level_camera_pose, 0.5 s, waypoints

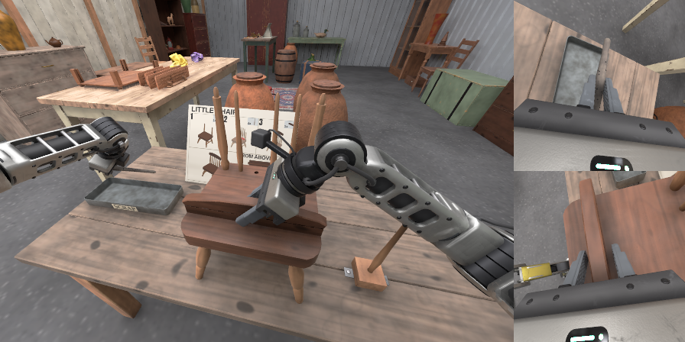R -20 295 251, -63 77 13, 21 0 98, 42. L -477 374 497, -54 77 34, 15 -30 94, 14. Base. Head 5 38. Camera 1112, 0 62 79, 100 0 0
R495574313437577513521500598042 L381594374446577534515470594014 B500500500 E500500

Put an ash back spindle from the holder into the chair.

R497561312 L381594374446577534515470594000
